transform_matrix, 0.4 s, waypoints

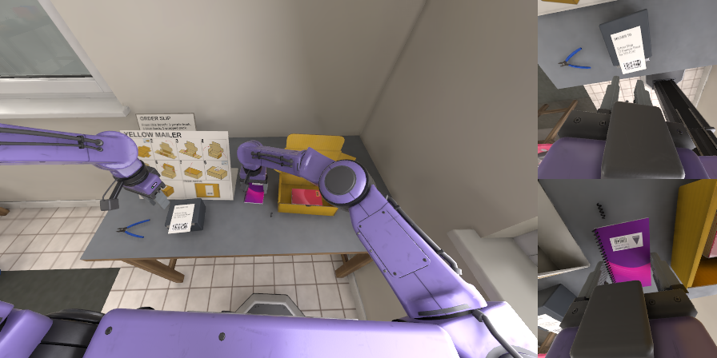R 562 79 71, 1 0 -100, -5 -100 0, 78. L 398 350 221, 0 0 -100, -29 -96 0, 29. Base. Camera 126 4 694, 62 2 -79, 4 -100 0
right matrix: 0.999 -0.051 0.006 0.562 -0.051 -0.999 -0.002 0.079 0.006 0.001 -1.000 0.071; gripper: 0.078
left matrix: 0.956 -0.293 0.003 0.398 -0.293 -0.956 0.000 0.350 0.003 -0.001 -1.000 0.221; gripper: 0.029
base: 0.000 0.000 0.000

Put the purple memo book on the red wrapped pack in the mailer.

right matrix: 0.967 0.254 0.007 0.559 0.254 -0.967 0.001 0.063 0.007 0.001 -1.000 0.120; gripper: 0.072
left matrix: 0.956 -0.293 0.004 0.397 -0.293 -0.956 0.001 0.350 0.003 -0.002 -1.000 0.221
